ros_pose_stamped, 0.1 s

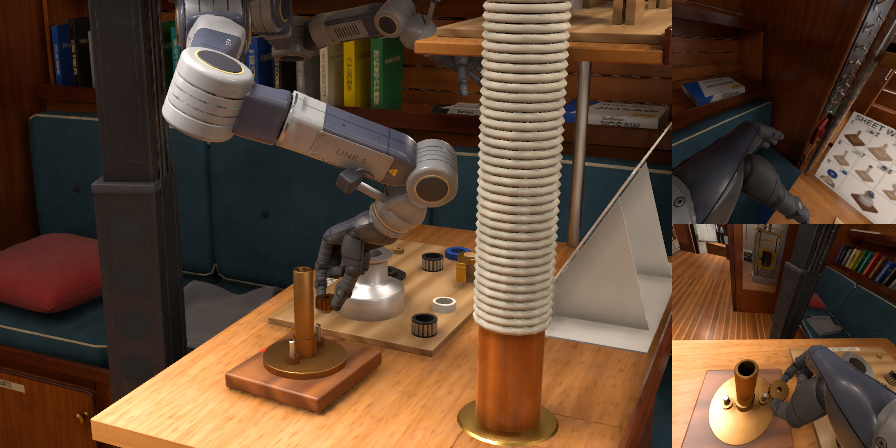R 266 -393 964, -29 -20 -93, -59 81 0, 14, tips 15 27 124, 15 67 125, 7 45 63, -10 43 56, -22 42 51. L 524 249 1155, 41 -58 -71, -82 -57 0, 96, tips 15 12 123, 21 -106 124, 4 -106 125, -13 -107 122, -28 -104 102. Base. Camera 376 -1602 1440, -8 95 -29, 100 8 -1
right_pose: {position: {x: 0.2656, y: -0.3927, z: 0.9641}, orientation: {x: 0.303, y: -0.936, z: 0.054, w: 0.172}}
right_gripper: {position: 0.0142}
right_thumb: {thumb_x: 0.0149, thumb_y: 0.0268, thumb_z: 0.1242}
right_index: {index_x: 0.0148, index_y: 0.0666, index_z: 0.1251}
right_middle: {middle_x: 0.0068, middle_y: 0.0455, middle_z: 0.0625}
right_ring: {ring_x: -0.0099, ring_y: 0.0426, ring_z: 0.0559}
right_little: {little_x: -0.0218, little_y: 0.0415, little_z: 0.0512}
left_pose: {position: {x: 0.5241, y: 0.2493, z: 1.1551}, orientation: {x: 0.818, y: -0.428, z: 0.341, w: 0.176}}
left_gripper: {position: 0.0960}
left_thumb: {thumb_x: 0.0150, thumb_y: 0.0120, thumb_z: 0.1231}
left_index: {index_x: 0.0211, index_y: -0.1056, index_z: 0.1242}
left_middle: {middle_x: 0.0040, middle_y: -0.1062, middle_z: 0.1253}
left_ring: {ring_x: -0.0125, ring_y: -0.1069, ring_z: 0.1215}
left_little: {little_x: -0.0281, little_y: -0.1044, little_z: 0.1022}
base: {forward: 0.0000, left: 0.0000, turn_left: 0.000}

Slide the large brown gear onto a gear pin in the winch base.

right_pose: {position: {x: 0.2566, y: -0.4024, z: 0.9541}, orientation: {x: 0.317, y: -0.931, z: 0.057, w: 0.171}}
right_gripper: {position: 0.0000}
right_thumb: {thumb_x: 0.0160, thumb_y: 0.0437, thumb_z: 0.1193}
right_index: {index_x: 0.0172, index_y: 0.0500, index_z: 0.1201}
right_middle: {middle_x: 0.0069, middle_y: 0.0455, middle_z: 0.0625}
right_ring: {ring_x: -0.0100, ring_y: 0.0428, ring_z: 0.0556}
right_little: {little_x: -0.0212, little_y: 0.0407, little_z: 0.0519}
left_pose: {position: {x: 0.5243, y: 0.2494, z: 1.1548}, orientation: {x: 0.818, y: -0.428, z: 0.341, w: 0.177}}
